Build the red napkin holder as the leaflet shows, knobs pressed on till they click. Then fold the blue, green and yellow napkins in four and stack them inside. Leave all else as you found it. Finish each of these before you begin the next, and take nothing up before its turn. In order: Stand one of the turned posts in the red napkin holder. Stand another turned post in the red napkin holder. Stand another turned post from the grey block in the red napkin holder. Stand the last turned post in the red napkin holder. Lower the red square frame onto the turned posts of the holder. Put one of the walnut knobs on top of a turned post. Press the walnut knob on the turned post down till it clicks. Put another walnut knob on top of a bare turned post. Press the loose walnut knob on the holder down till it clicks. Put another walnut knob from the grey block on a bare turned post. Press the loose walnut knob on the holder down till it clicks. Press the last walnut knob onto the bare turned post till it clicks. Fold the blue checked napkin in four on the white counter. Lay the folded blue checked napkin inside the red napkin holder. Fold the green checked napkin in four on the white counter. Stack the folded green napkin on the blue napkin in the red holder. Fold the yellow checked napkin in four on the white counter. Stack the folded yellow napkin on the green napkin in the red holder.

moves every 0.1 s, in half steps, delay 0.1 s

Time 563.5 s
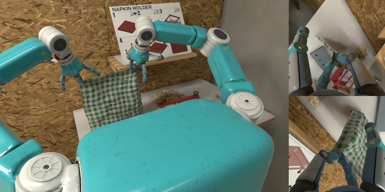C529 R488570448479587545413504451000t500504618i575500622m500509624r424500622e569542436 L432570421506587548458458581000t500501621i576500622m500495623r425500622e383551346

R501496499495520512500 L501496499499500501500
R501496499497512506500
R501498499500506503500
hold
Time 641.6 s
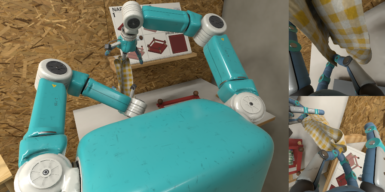C529 R476554442474581552515450585000t500500621i575500622m500508623r423500621e559528426 L470609434465541584583472548000t500497622i592500612m500492626r410500614e428550380

Li494500504r504500503
Li494500504
Li494500504
Li494500503
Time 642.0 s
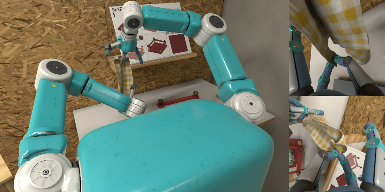C529 R476554442474581552515450585000t500500621i575500622m500508623r423500621e559528426 L470609434465541584583472548000t500496621i585500617m500492626r414500617e428550380

Li494500503
Li494500503
Li495500503
Lt500468465m500548435
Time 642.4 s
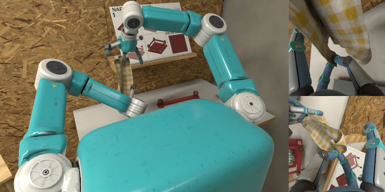C529 R476554442474581552515450585000t500500621i575500622m500508623r423500621e559528426 L470609434465541584583472548000t500496621i579500620m500492626r415500617e428550380

Lt500475474i501500499m500544448r498500499
Lt500495492i511500494m500525478r496500497
Lt500517501i516500490m500497495r491500493
Lt500522503i514500491m500490498r491500493
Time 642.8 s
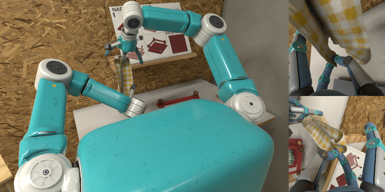C529 R476554442474581552515450585000t500500621i575500622m500508623r423500621e559528426 L470609434465541584583472548000t500497620i582500619m500492625r414500617e428550380

Lt500524504i510500492m500488498
Li507500494r494500495
Lt500504501m500496501
Lt500498500
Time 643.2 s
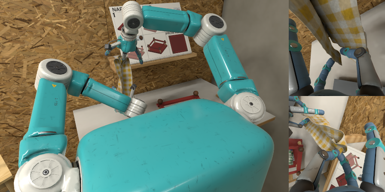C529 R476554442474581552515450585000t500500621i575500622m500508623r423500621e559528426 L470609434465541584583472548024t500520623i594500611m500483622r406500610e428550380

Lt500496500
hold
hold
hold
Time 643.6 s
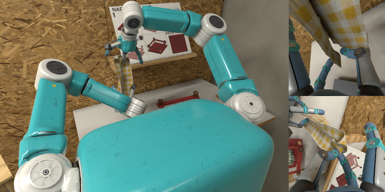C529 R476554442474581552515450585000t500500621i575500622m500508623r423500621e559528426 L470609434465541584583472548023t500518623i596500608m500482623r404500609e428550380

L500492500
L499486499
L500482497
L500482497
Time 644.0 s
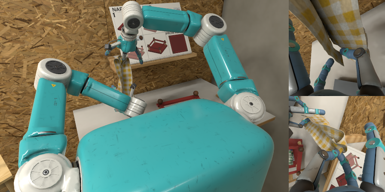C529 R476554442474581552515450585000t500500621i575500622m500508623r423500621e559528426 L470607434465541584583472548022t500518623i596500608m500482623r404500609e427549379

hold
L501494499
hold
hold
L504494496t500498500m500503500
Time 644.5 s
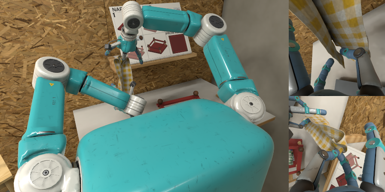C529 R476554442474581552515450585000t500500621i575500622m500508623r423500621e559528426 L470606434465541584583472548022t500518623i596500608m500482623r404500609e427548379

L505494494t500495500m500506500
hold
Lt500495500m500506500
Lt500495500m500506500
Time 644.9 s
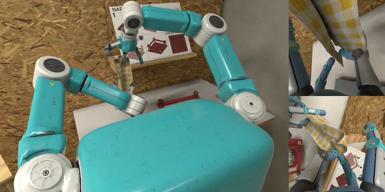C529 R476554442474581552515450585000t500500621i575500622m500508623r423500621e559528426 L470605434465541584583472548015t500514623i596500608m500486624r404500609e427548379

Lt500495500m500506500
L501496499t500495500m500506499
Lt500495500m500507499
Lt500495500m500506500
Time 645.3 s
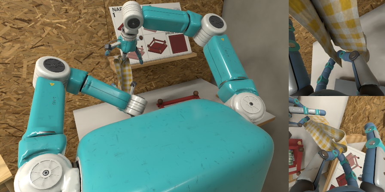C529 R476554442474581552515450585000t500500621i575500622m500508623r423500621e559528426 L470605434465541584583472548001t500508623i596500608m500493623r404500609e427548379

Lt500495500m500506502
Lt500494499m500508500
Lt500493499m500508499
Lt500482488i498500502m500529482r501500501
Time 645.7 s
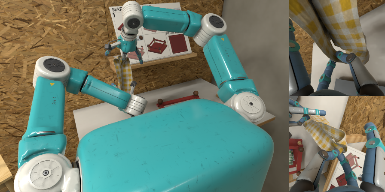C529 R476554442474581552515450585000t500500621i575500622m500508623r423500621e559528426 L470605434465541584583472548000t500506625i596500608m500494627r404500609e427548379

Lt500469473i496500503m500549456r504500503
Lt500461457i495500504m500555428r506500505
Lt500462459i495500504r506500505
Lt500463460i495500504r505500504
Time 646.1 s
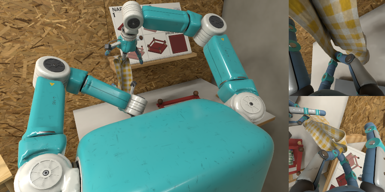C529 R476554442474581552515450585000t500500621i575500622m500508623r423500621e559528426 L470605434465541584583472548000t500503624i592500611m500497627r408500612e427548379

Li495500504r505500504
Li494500504r506500504
Li494500504
Li494500504
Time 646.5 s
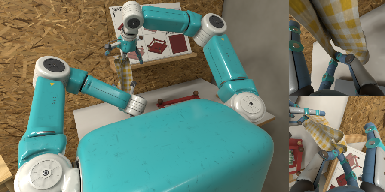C529 R476554442474581552515450585000t500500621i575500622m500508623r423500621e559528426 L470605434465541584583472548000t500503624i587500616m500497627r414500617e427548379

R501498499501500499500 Li494500503r504500502
R501498499501498499500 L499496499499502501500i494500503r504500502
R501498499501496499500 L494496497497506503500i494500503r504500502
R503500500503494497500 L488494495496508507500i495500503r505500502
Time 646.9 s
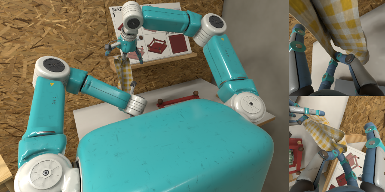C529 R476554442474581552514449585000t500500621i575500622m500508623r423500621e559528426 L470605434465541584583473548000t500503624i580500619m500497627r418500619e427547379

R504502498503492494500 L484490494493510510500i496500502m500553428
R506504500501490493500 L483488492489514512500t500464461r504500502
R506504500502488491500e507498501 L478488491488518513500r503500501
R504504501504486493500 L477488492486518515500r502500501
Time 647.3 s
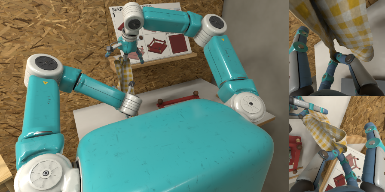C529 R477555442474582552507448585000t500500621i575500622m500508623r423500621e560528426 L467604433469543585589481542000t500502623i576500622m500496627r423500621e422544376

R506504500504486493500 L477486492486518515500
R506506500502486491500 L477488492488518513500
R503504500502486491500 L474488493488516513500
R503504500502486491500 L476488491488516516500t500465462e475474468
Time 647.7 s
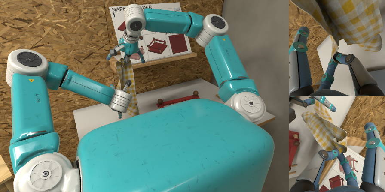C529 R478557443474582551495446584000t500500621i575500622m500507623r423500621e561529427 L462602431476549584595494531000t500502623i575500622m500496627r424500622e415539370

R506504500502488491500 L477486492488518516500e476474467
R508504500502488491500 L478486491488518513500
R506504500504486493500 L477486492488518513500
R504506501504486493500 L477484492486518515500
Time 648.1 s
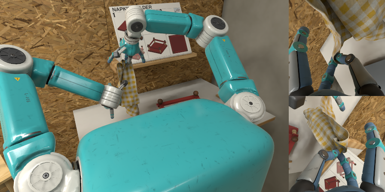C529 R479558443475583550483445582000t500500621i575500622m500507623r423500621e562529428 L457600430481554582598507518000t500501623i575500622m500496627r425500622e409534363

R506506503502488491500 L480482492486516515500
R507506501502486491500 L480480492488516513500
R506506500502486491500 L480478492488518513500
R506506500502486491500 L481478494486518515500
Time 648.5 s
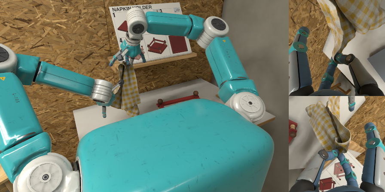C529 R480560444475583549472445578000t500500621i575500622m500507623r423500621e563531429 L452597428485560579598519504000t500501623i575500622m500496627r425500622e404530356

R506506500502486491500 L481478494488518516500
R507506501504488493500 L480476492489518515500
R506508503504488493500 L480476492488518513500e494480468
R506508503502486491500 L480478492486518515500
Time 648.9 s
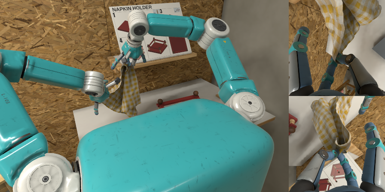C529 R481562444475584549461445574000t500500621i575500622m500507623r423500621e564532430 L448593427489566575595529488000t500501622i575500622m500496627r425500622e401527348

R507506501502486491500 L481478494488518516500
R507506501502486491500 L481478494486516515500
R506506500502486491500 L480476492488518513500
R506506500502488491500 L483476492489518515500
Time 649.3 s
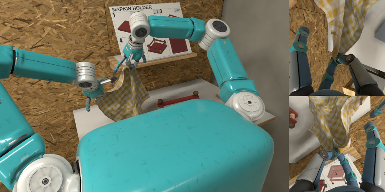C529 R482565445476584548448447567000t500500621i575500622m500507623r423500621e565533431 L443588426491572568588538472000t500501622i575500622m500496627r425500622e400523341

R506508500502488491500 L484478494488518516500
R506508503502486491500 L489476498486518515500
R506508503504486493500 L491476498486518515500
R506508500504486493500 L493474496486518515500
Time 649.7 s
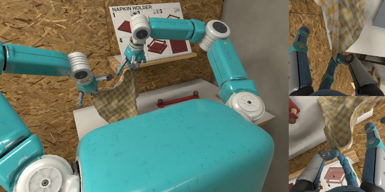C529 R483567446476585547439449561000t500500621i575500622m500508623r423500621e566534432 L440583425492578562579544456000t500501622i575500622m500496627r425500622e399522338

R506508500502486491500e506500500 L494474495488518516500
R506508500502488491500 L493474496489518515500m500554427
R506506500502488491500 L494476497488518513500
R503506500502486491500 L493476496486518515500
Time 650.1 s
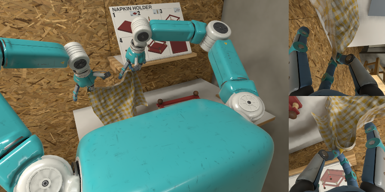C529 R484569446477585547431452554000t500500621i575500622m500508623r423500621e567535432 L438579424491582557568547444000t500501622i575500622m500495627r425500622e399522338

R504508501501486493500 L494476497486518515500
R506508500503486494500 L494474497489518515500t500466463
R506508500504486493500 L494476497489516515500
R504508498502488491500 L496478496488516513500
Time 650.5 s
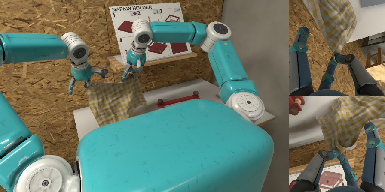C529 R485572446477586546423455545000t500500621i575500622m500508623r423500621e568536433 L437574423489586550553548430000t500501622i575500622m500495627r425500622e401521339

R503506500501490493500 L496480496491514510500
R503502500501492496500 L497486497493508507500e508494500
R503500500 L499490499496506504500e508494500
R503498497501498499500
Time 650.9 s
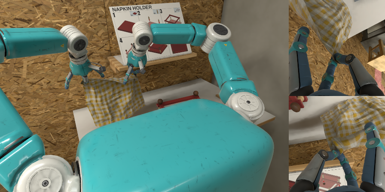C529 R485573447478586545418459539000t500500621i575500622m500508623r423500621e568537433 L436571423486588545544546423000t500501622i575500622m500495627r425500622e402520339

L500496497
hold
hold
hold
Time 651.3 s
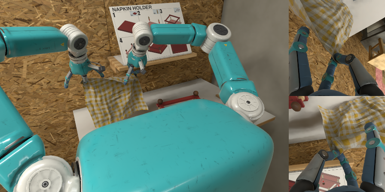C529 R486573447478586545417459539000t500500621i575500622m500508623r423500621e568537433 L436571423487588545543546422000t500501622i575500622m500495627r425500622e402520339

hold
hold
hold
hold
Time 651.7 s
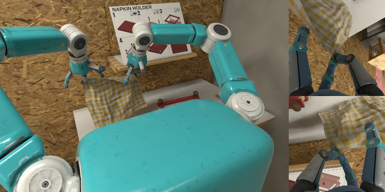C529 R486573447478586545417459539000t500500621i575500622m500508623r423500621e568537433 L436571423487588545543546422000t500501622i575500622m500495627r425500622e402520339

hold
hold
hold
hold
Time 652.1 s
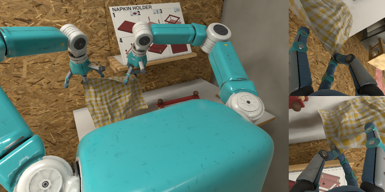C529 R486573447478586545417459539000t500500621i575500622m500508623r423500621e568537433 L436571423487588545543546422000t500501622i575500622m500495627r425500622e402520339

hold
hold
R503502497499500499500 L501500496499500501500
R504510493496500499500 L501504493497500500500
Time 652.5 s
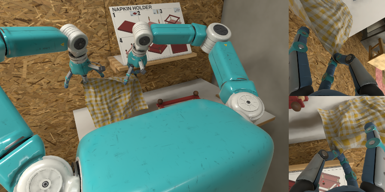C529 R486574447479587545417459539000t500500621i575500622m500508623r423500621e568537433 L436571423486588545543546422000t500501622i575500622m500495627r425500622e402520339

R507520490491500498500 L502510489494500497500
R509528487488500495500 L504516484493500496500
R509532487488500495500t500531466 L502520486491500498500
R505532491490500496500 L501522490491500498500
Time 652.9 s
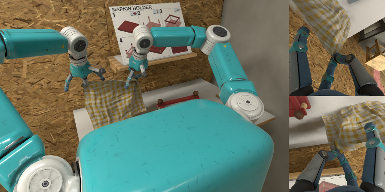C529 R487580444481590539416465542000t500500621i575500622m500508623r423500621e568540435 L436575420488591540544541420000t500501622i575500622m500495627r425500622e401521340

R500530503497502500500 L499520501
R493526513506502503500 L493518513503500500500
R488522522512502508500 L487518523506500503500
R486520527515504511500e500506503 L486518527507500504500
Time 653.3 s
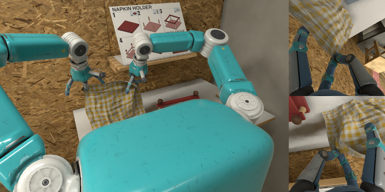C529 R486586447480589541418462542000t500500621i575500622m500508623r423500621e568543436 L434579423488591540544541420000t500501622i575500622m500495627r425500622e401523342

R486518533517504511500 L486518530507500504500
R486518533517504511500 L486518530507500504500
R486522530516504509500 L486520530507500504500
R486522527515502511500 L486522530509500502500
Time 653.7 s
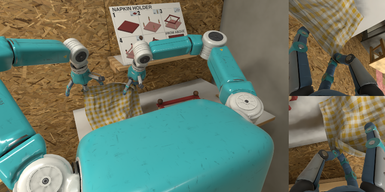C529 R482591455475581552422451540000t500500621i575500622m500508623r423500621e567545437 L431584430485588545543546422000t500501622i575500622m500495627r425500622e401526346

R486524527515502511500 L486524527509500502500e502510515
R487526529513504509500 L487524526506500503500e504508517
R488528527513504509500 L488524527506500503500
R487526526513502509500 L487528529506500503500
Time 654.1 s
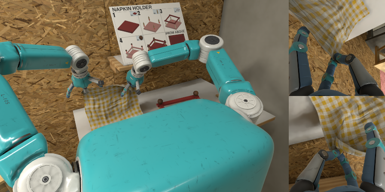C529 R479597461471574561427442536000t500500621i575500622m500508623r423500621e566549439 L428590437484586549542551425000t500501622i575500622m500495627r425500622e401528350

R487526526512502511500 L486528527507500504500
R488526527512504511500 L487526526507500504500
R487528526512502508500 L487526526506500503500
R486526527509502505500 L487526526504500501500
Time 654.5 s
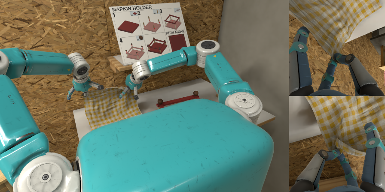C529 R476603468467566568432434532000t500500621i575500622m500508623r423500621e564555441 L425596443482583552541555427000t500501622i575500622m500495627r425500622e401532354

R486526527 L487526526
R487526526 L488526527
R487528526 L487526526501500501500
R487528526499500501500 L487528526
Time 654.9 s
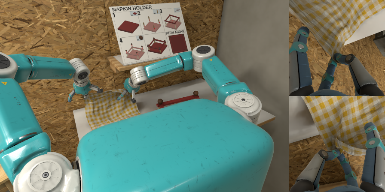C529 R473610474467565569433433531000t500500621i575500622m500508623r423500621e561560442 L421603450481582553541556428000t500501622i575500622m500495627r425500622e402537359

R487528526497500500500e487518502 L487528526
R488526527e483516501 L487526526
R487526526e483518501 L488526525
R487526526500500500500 L487526526503500500500
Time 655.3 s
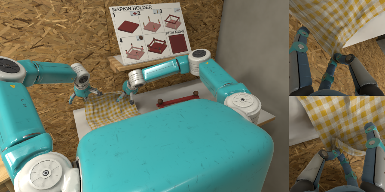C529 R470617480467566568433433532000t500500621i575500622m500508623r423500621e558564443 L419609456481582553541556428000t500501622i575500622m500495627r425500622e403543364

R488524525 L488526525
R488522522499500499500 L490524523501500501500
R492516517 L492516517
R496510510 L495510509
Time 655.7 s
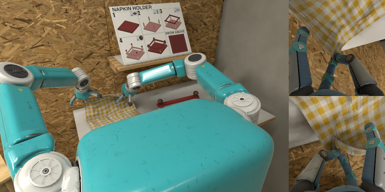C529 R468622485468567567432434533000t500500621i575500622m500508623r423500621e555568443 L416615461481582554540557428000t500501622i575500622m500495627r425500622e403547367

R499502504 L500502503
hold
hold
hold
R499500501 L499498499
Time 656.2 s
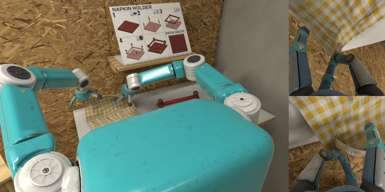C529 R467623486468567567432434533000t500500621i575500622m500508623r423500621e554569442 L416616462481582554540557428000t500501622i575500622m500495627r425500622e404549368

R496506504497500500500 L499498501
R493512510 L499500501
R491516513496498499500 L500504500
R495512509497498497500 L504504493499500499500
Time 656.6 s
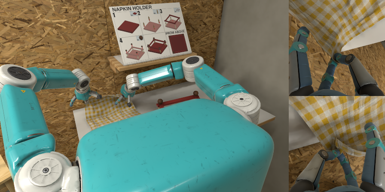C529 R466626489468569565432436534000t500500621i575500622m500508623r423500621e552572442 L416617462481582554540557428000t500501622i575500622m500495627r425500622e404550368

R500502500498498496500 L508500483497500497500
R505494488498496496500 L514496473497498497500e498484490
R509488481498496496500 L519496468496498496500e501480490
R513486477498496496500 L521496465494498497500e497484489
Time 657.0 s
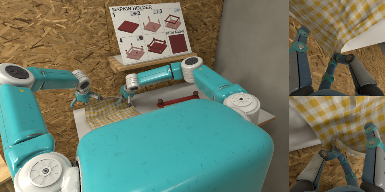C529 R466626487469571563429438534000t500500621i575500622m500508623r423500621e553571442 L418617457482584552542554427000t500501622i575500622m500495627r425500622e404547367

R515486478500496494500 L520496464494498497500e497484489
R513488477498496493500 L520498464493496496500
R515492475495496493500 L520500464493496496500
R515496475493496493500 L521504465493498496500
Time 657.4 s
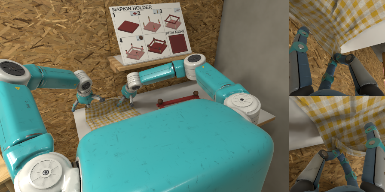C529 R469625482470573561425442533000t500500621i575500622m500508623r423500621e555568443 L423618450483587547545549426000t500501622i575500622m500495627r425500622e403544364

R515502475491494492500 L521506465491498498500
R516504474491494489500e506490500 L520506467491496498500
R516506474488494489500e504486498 L520508467493496496500
R515508475488494489500 L519512468491496498500
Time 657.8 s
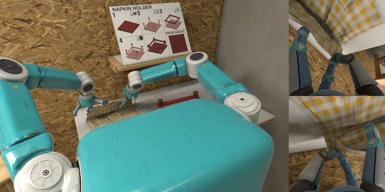C529 R473626477473580554420450534000t500500621i575500622m500508623r423500621e557566443 L427620443484589542548544424000t500501622i575500622m500495627r425500622e403542363

R513512477487494488500 L517518470491498498500
R513514480485494489500 L517520472491498498500
R512516481485494489500 L517524472491498498500
R512516481484494488500 L517524472490498499500
